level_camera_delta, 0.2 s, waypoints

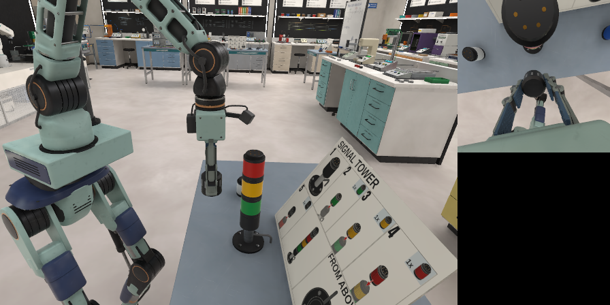R -34 346 573, 1 100 0, 8 -1 -100, 48. Base. Camera 524, 1 43 90, 100 -3 0

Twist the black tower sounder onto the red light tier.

R525369515501475501489 B500500500
